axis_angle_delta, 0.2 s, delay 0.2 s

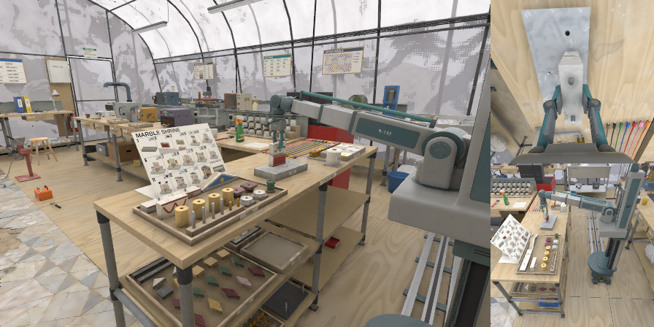R 767 -66 1009, 0 0 -100, 100 -7 0, 30. Base. Camera -16 1086 1294, 64 -72 -27, -75 -66 0

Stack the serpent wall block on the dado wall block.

position: 0.0 0.0 -0.6; gripper: 1.9
base: 0.0 0.0 0.0
